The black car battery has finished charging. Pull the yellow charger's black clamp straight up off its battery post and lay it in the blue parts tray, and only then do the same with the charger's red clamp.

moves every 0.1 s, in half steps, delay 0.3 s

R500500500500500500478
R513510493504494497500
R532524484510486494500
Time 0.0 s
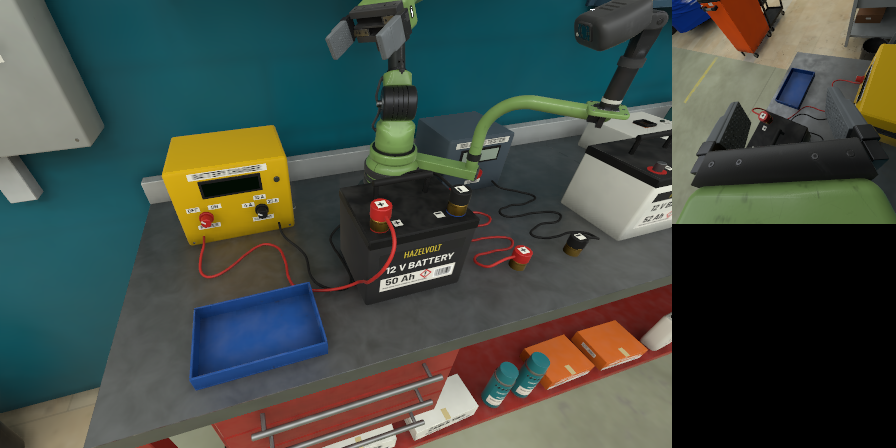C539 R508526393442539428426513566094

R554542473518476489500
R572554465523468488500
R587566459527464488500
R597572454531464490500
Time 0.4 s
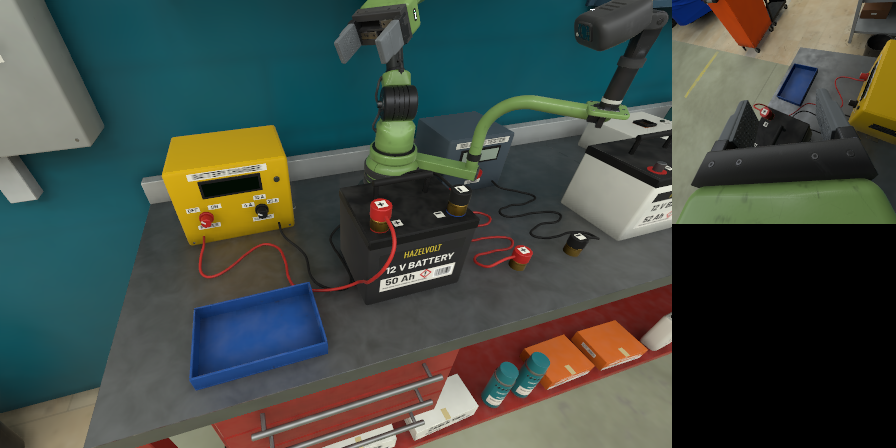C539 R510528391447542427423512563072

R605580451532464493500
R609582449531466494500
R612586448528466495500
R610586447527468497500
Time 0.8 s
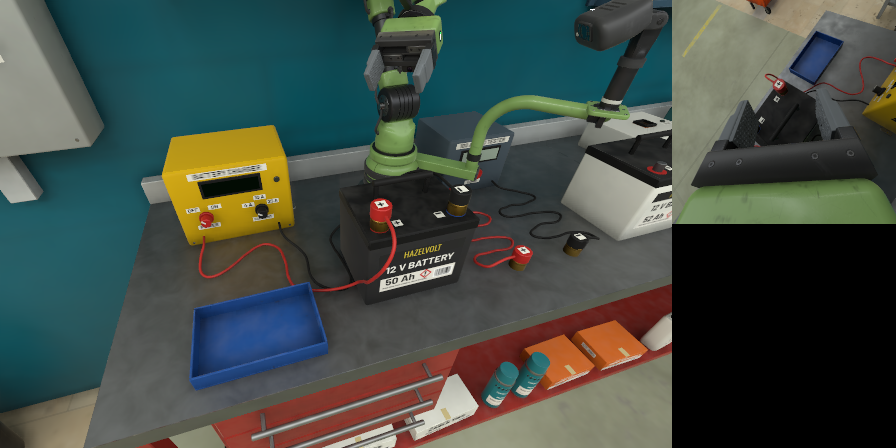C539 R525539384464557426413509549072

R603592448526468499500
R594598447526470499500
R571594455523474499500
R545580465519480499500
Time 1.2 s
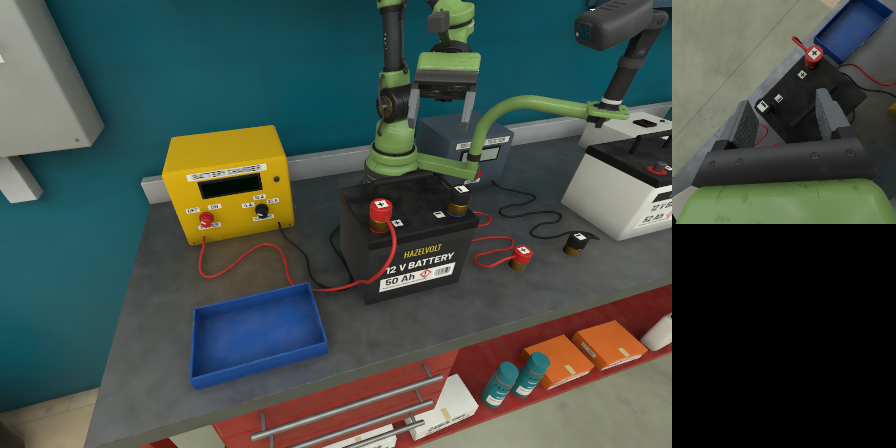C539 R543553375479570431405503532072

R522556478513486498500
R509530489
R502512497503498499500
R500502500
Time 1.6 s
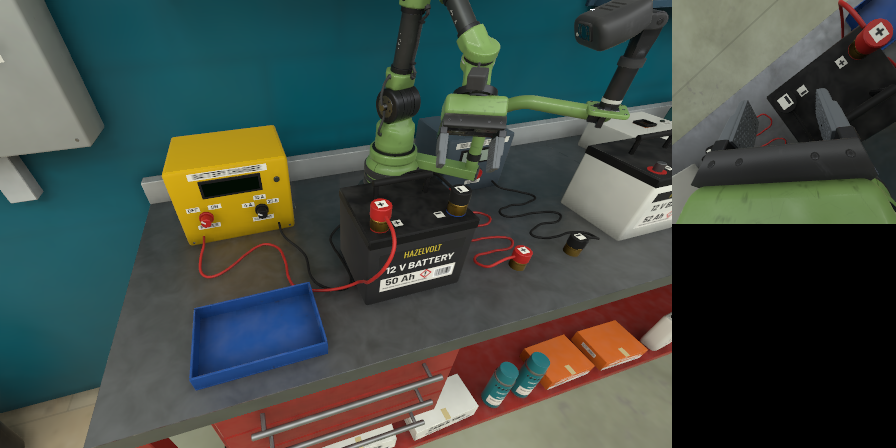C539 R554568368488578439402500519072

hold
hold
R497512496
R491530491
